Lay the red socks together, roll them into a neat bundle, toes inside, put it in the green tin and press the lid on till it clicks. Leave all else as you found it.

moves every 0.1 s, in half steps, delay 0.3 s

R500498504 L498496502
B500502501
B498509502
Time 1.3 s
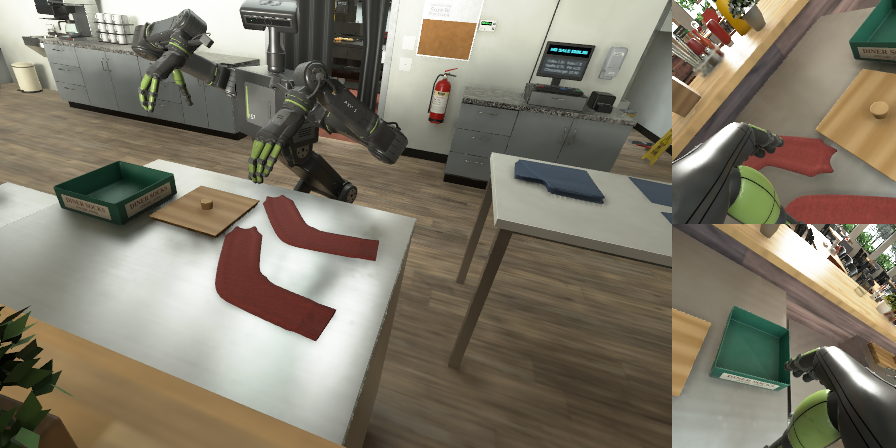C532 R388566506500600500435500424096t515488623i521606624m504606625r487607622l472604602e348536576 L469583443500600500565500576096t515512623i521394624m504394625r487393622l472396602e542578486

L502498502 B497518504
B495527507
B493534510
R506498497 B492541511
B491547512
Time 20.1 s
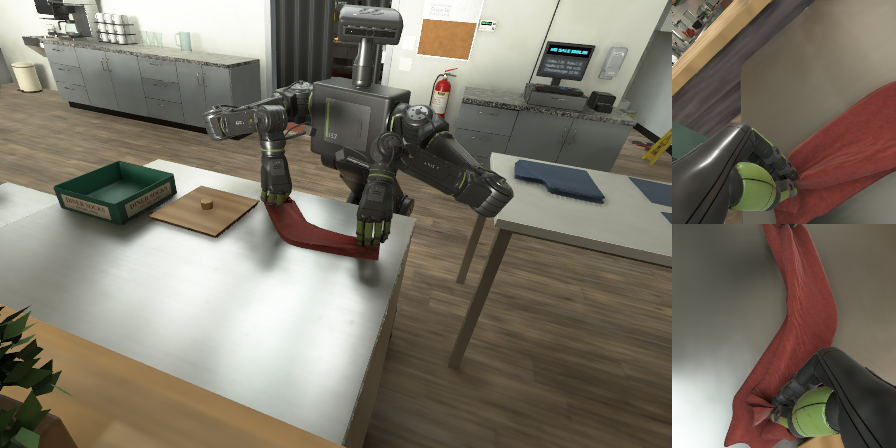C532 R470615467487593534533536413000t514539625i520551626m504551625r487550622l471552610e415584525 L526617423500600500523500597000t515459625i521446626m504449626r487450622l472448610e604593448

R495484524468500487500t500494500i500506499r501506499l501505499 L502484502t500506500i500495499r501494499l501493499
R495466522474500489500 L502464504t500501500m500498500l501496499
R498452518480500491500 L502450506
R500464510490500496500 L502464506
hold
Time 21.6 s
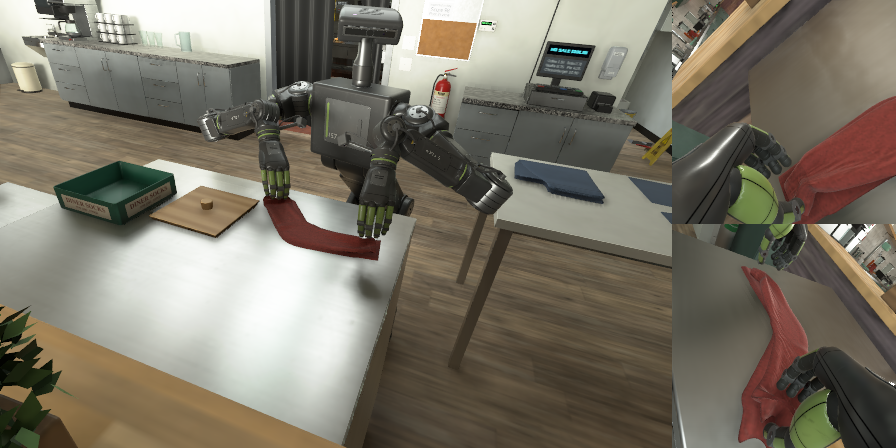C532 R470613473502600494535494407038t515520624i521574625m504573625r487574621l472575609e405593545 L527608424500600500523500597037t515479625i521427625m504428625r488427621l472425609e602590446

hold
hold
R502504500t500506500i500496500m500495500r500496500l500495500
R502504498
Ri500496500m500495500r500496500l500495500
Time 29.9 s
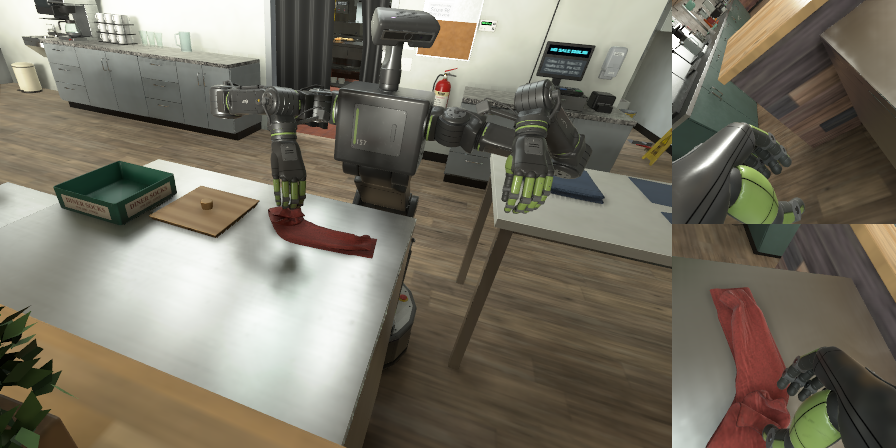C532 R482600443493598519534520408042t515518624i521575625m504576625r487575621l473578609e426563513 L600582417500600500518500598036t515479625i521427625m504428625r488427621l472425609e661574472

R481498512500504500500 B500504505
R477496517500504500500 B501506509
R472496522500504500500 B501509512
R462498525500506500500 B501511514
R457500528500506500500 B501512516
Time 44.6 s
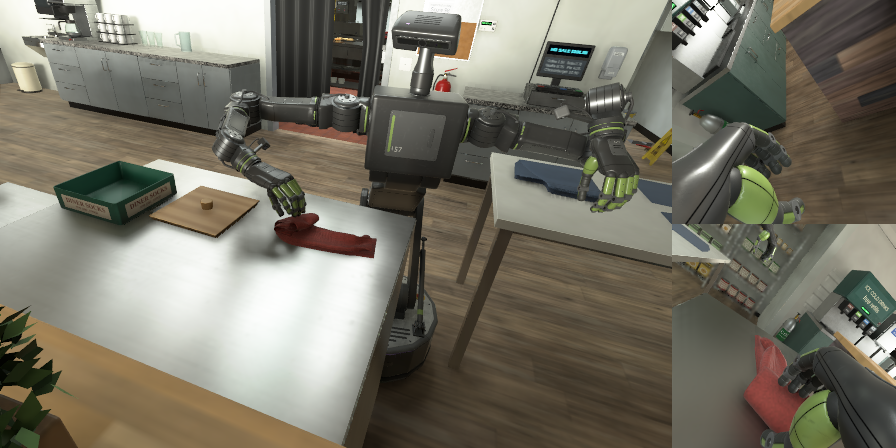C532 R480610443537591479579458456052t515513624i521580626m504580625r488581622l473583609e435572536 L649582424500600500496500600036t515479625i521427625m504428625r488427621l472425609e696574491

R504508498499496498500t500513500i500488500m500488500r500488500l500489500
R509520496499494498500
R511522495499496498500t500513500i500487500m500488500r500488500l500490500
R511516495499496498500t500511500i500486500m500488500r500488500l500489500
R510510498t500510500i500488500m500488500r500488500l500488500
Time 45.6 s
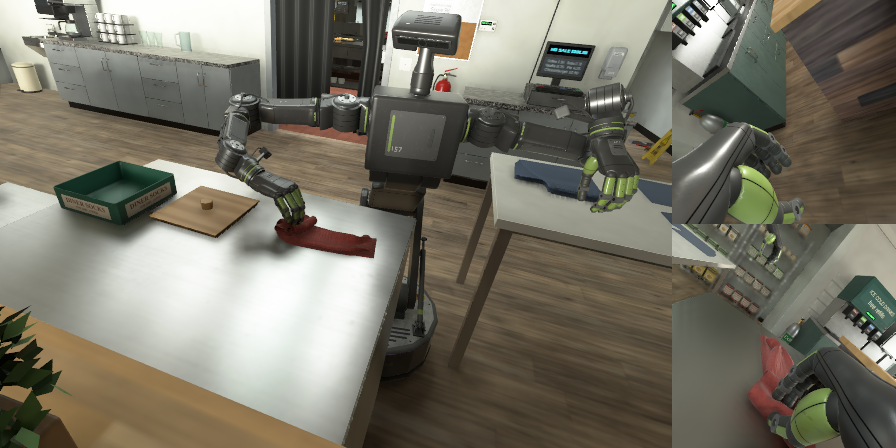C532 R483615441539590480580456459011t515533625i521559626m504561626r487560622l472560610e435574532 L649582424500600500496500600036t515479625i521427625m504428625r488427621l472425609e696574491

R508506498503500501500t503523490i499485494m500492496
R508508498t502518493i498487495m500493497r500497499l500498500
R506508499502500504500t501514495i498489496m500494498r500497499
R508506498503500507500t501511496i499491497m500495498
R510490498513498523500t501508498i500492498m500496499r501497499
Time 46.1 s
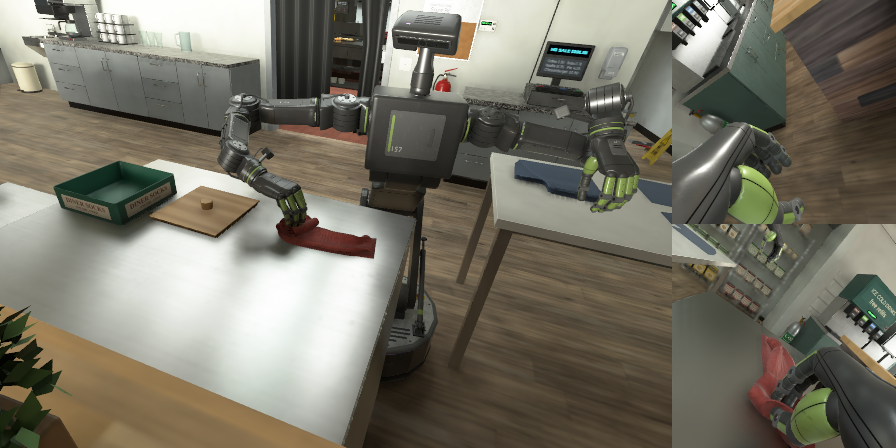C532 R484615441538590480580457459004t516538623i522556626m504557625r487553622l472553610e435574531 L649582424500600500496500600036t515479625i521427625m504428625r488427621l472425609e696574491

R511476495523498538500t500506498i499493498e502484462
R512468492524500546500t500505499i500495499m501497500e506476446 Le502504499
R514466491525500548500t500505499l501499500
R516470492525500548500t500504499
R521474488523500549500r500498500l500498499
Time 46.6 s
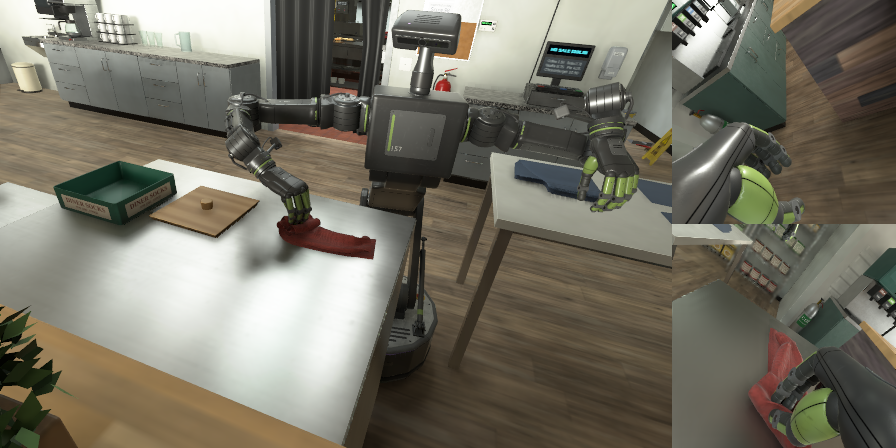C532 R486612440519598491587479456005t515535624i521554626m503556625r488550622l472552610e435573526 L649582424500600500496500600036t515479625i521427625m504428625r488427621l472425609e696574491

R524478486523500549500t500504499
R532480483523500549500t500504499
R547486478522500547500e561452396
R560494472524500546500t500503499i500498499
R561506469524500546500
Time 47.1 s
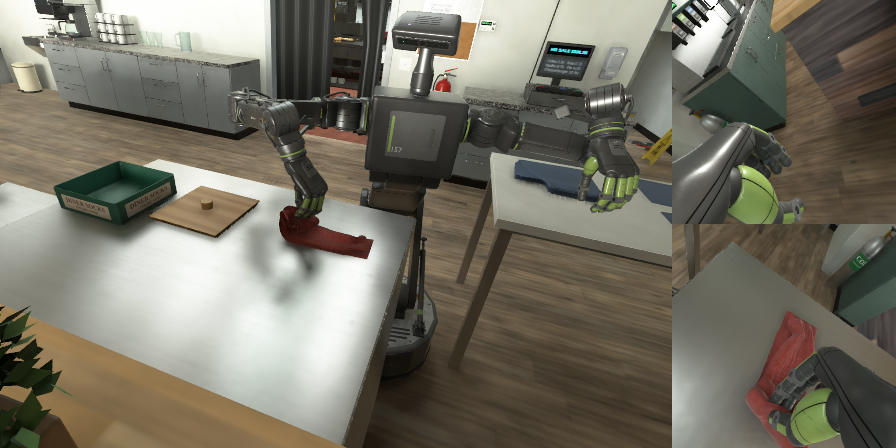C532 R491605437469594516584534458005t515534625i521553626m504555626r488548622l472549609e443563500 L649582424500600500496500600036t515479625i521427625m504428625r488427621l472425609e696574491

R558516473521500545500
R547524478518500538500
R538530482513498527500
R533532485509498520500
R528532489508500516500
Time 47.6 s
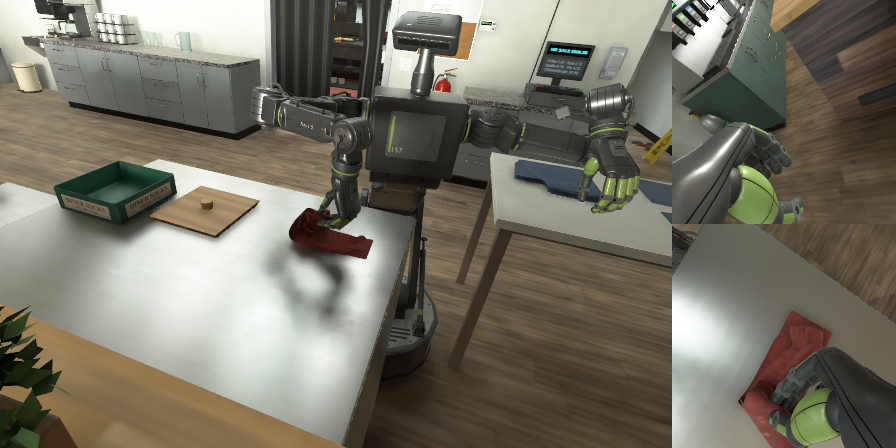C532 R505607430435568534560574469005t515534625i522553626m504555626r488548622l472549609e468556472 L649582424500600500496500600036t515479625i521427625m504428625r488427621l472425609e696574491

R517520494504500509500
hold
hold
hold
hold
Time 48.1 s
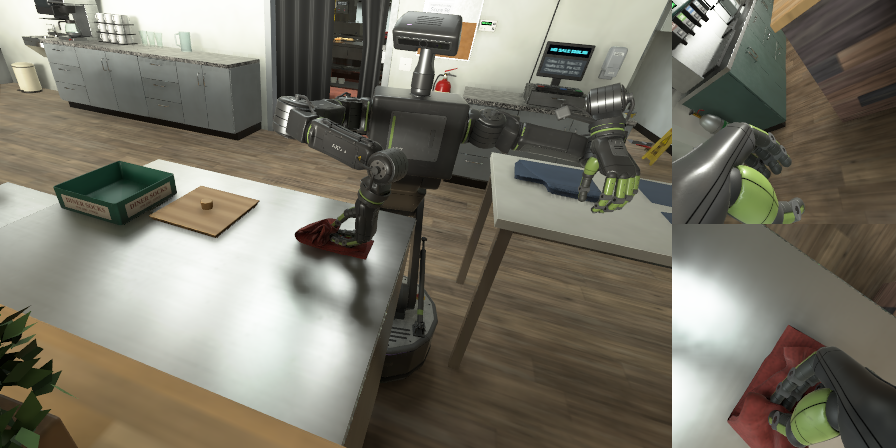C532 R511613427427557538550582474005t515534625i522553626m504555626r488548622l472549609e479558465 L649582424500600500496500600036t515479625i521427625m504428625r488427621l472425609e696574491

hold
R498498501
R496498502
hold
hold
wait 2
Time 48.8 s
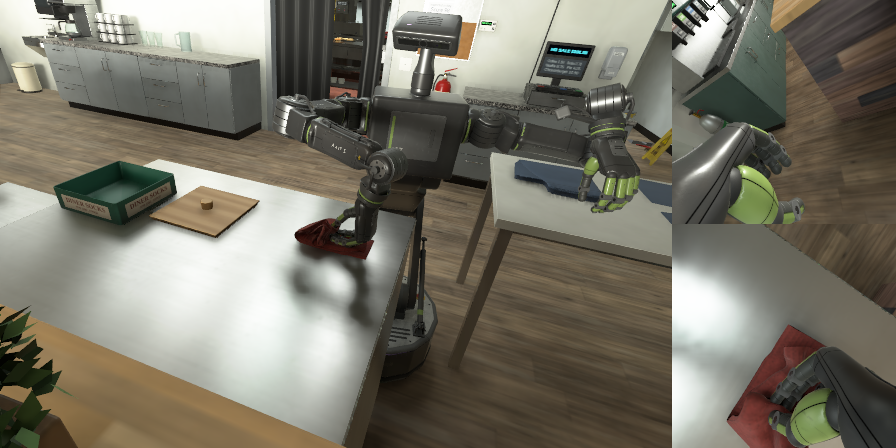C532 R511613427427557537551582474005t515534625i522553626m504555626r488548622l472549609e478558465 L649582424500600500496500600036t515479625i521427625m504428625r488427621l472425609e696574491

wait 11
R500492500t500502500i499499500m499500500r500501500l500501501
R504486498t500496500i500506501m499507500r499509502l498509502
R509478496497500495500t500486500i500519501m500518500r499521502l498521502
R515474495494500487500t500480500i500522500m500521500r499529500l500528500
R515466495487500477500i500519499r501523499e480482514
R511456495482500467500i500512499m500510500r501512498l502512499
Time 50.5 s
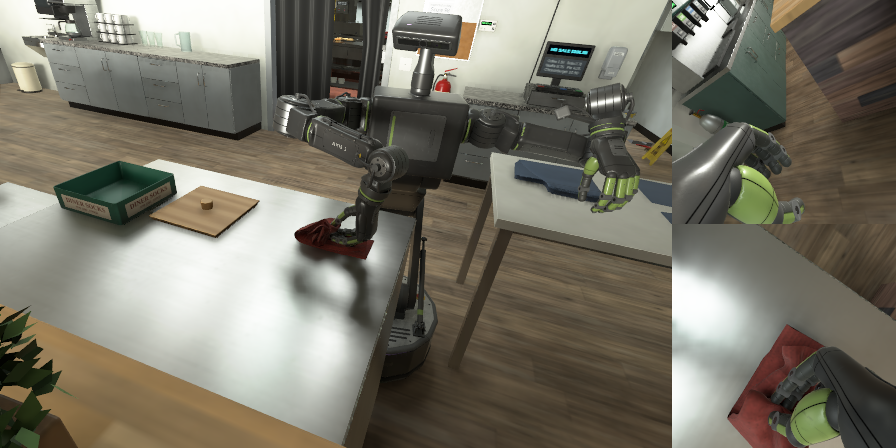C532 R512611426428559537552581473016t515530625i521560626m504562626r487557623l470558611e479557465 L649582424500600500496500600036t515479625i521427625m504428625r488427621l472425609e696574491

R498448501478500458500i500506499r501505499l502506499
R483448510477500451500
R465458519475498448500
R452474525475496448500
R443490529477494447500
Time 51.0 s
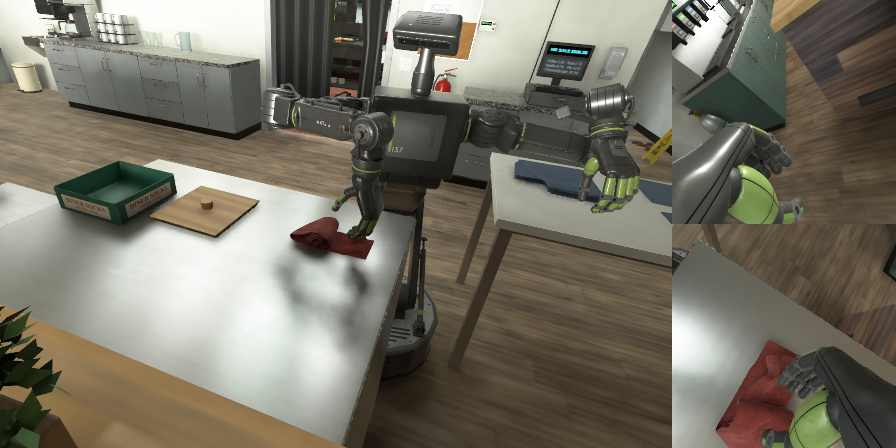C532 R514600425452584524575554462052t515514625i521580625m504580626r488580622l473582610e466555474 L649582424500600500496500600036t515479625i521427625m504428625r488427621l472425609e696574491

R435502531477492447500
R433510532477490447500e433548611
R437518530477492447500e446544610
R446532526479496446500
R455544521480498448500
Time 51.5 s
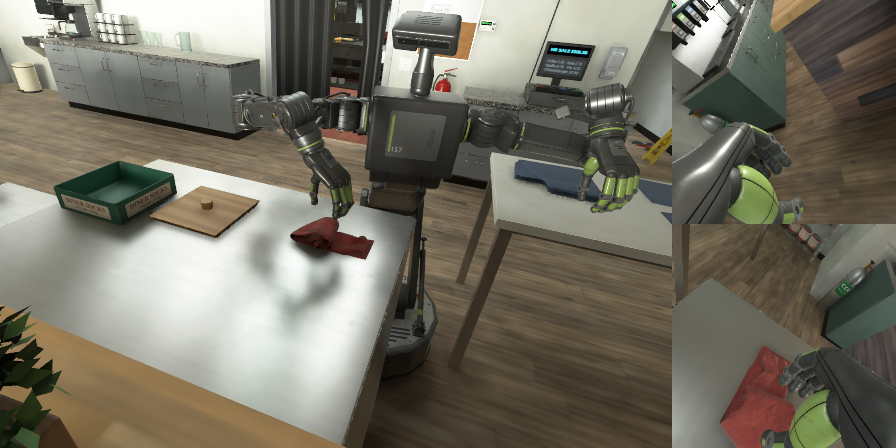C532 R500598432499600501592501462052t515513625i521580625m504580626r488580622l473582609e442567502 L649582424500600500496500600036t515479625i521427625m504428625r488427621l472425609e696574491

R468550513484500461500
R483544506490502478500
R495524503496500491500
R501506502
hold
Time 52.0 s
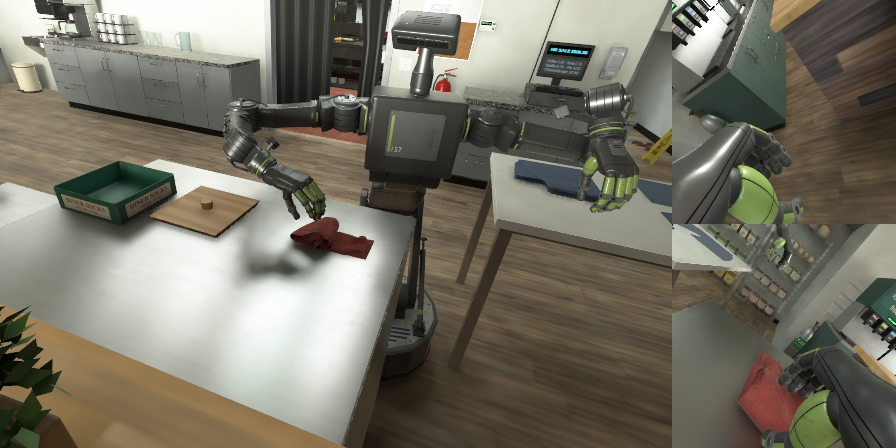C532 R491608435537592485585460466052t515513625i521580625m504580626r488580622l473582609e436576520 L649582424500600500496500600036t515479625i521427625m504428625r488427621l472425609e696574491

hold
hold
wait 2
R504498503
hold
hold
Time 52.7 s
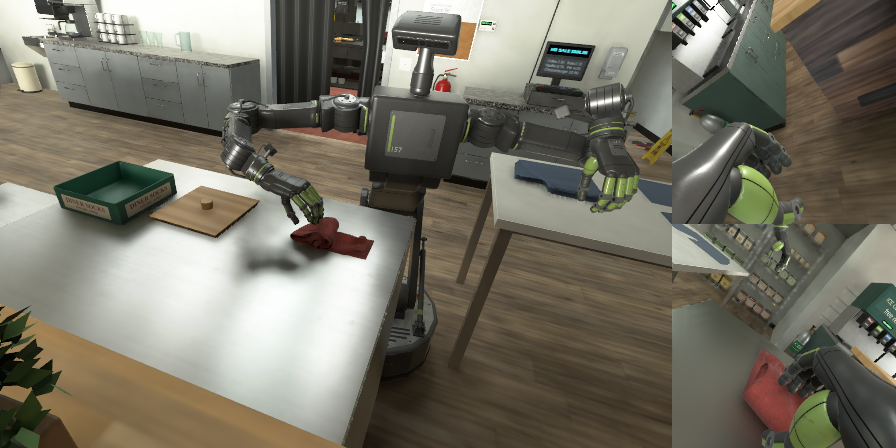C532 R491610435539591484585458467052t515513625i521580625m504580626r488580622l473582609e436577522 L649582424500600500496500600036t515479625i521427625m504428625r488427621l472425609e696574491

hold
R506510499501500497500t500514500i500488501m500487500r500488500l500489500
R513520498500502496500
R513522500t500514500i500488500m500487500r500488500l500490500
R511516499t500513499i500485499m500487499r500488500l500489500
R510510498t501507498i500493499m500497499r500492500
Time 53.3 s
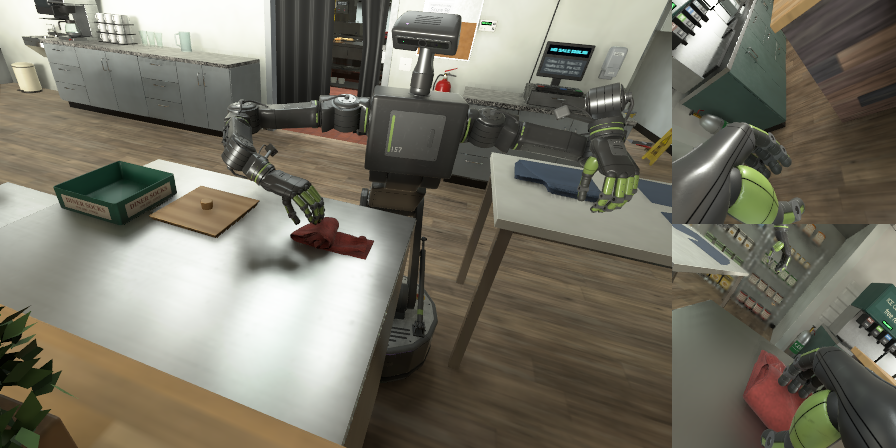C532 R492611435539591484584458467047t515516625i521578625m504578626r488578622l473580610e436577521 L649582424500600500496500600036t515479625i521427625m504428625r488427621l472425609e696574491

R508504498t502523492i499486496m501493497r500493500l500491500
R506504499t505536482i499480491m501489495r500494500l500493500
R504504500t505536480i499478491m501488496
R506502499t505531482
R506502499501500502500m500489495r500497499l500498500
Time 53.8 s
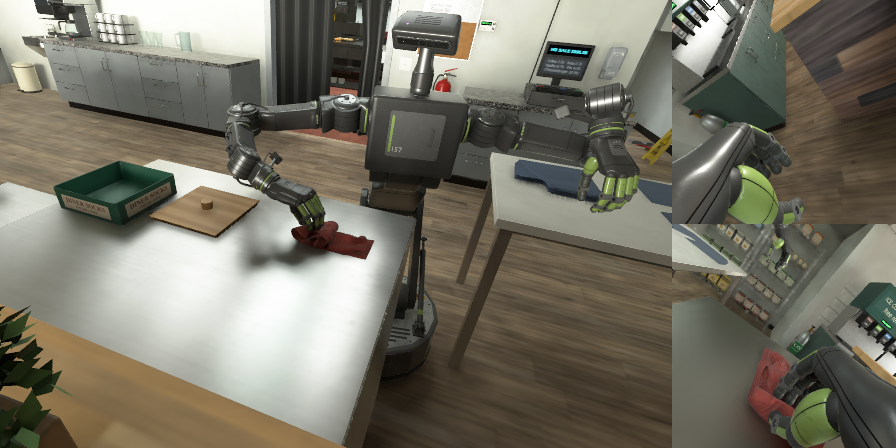C532 R495615435540590484583457466005t516540622i521559624m504561624r488560622l472562610e436579520 L649582424500600500496500600036t515479625i521427625m504428625r488427621l472425609e696574491

R506504499t504532481i491485493m500488495r500496499l500498500
R507504497t505529484i491488495m500489496l500497500
R507504497501500502500t505525487i493488495m500490497r500497500
R506502499501500506500t505521490r500497500
R508488498508498523500t504517493i498487495m500490497l500498500
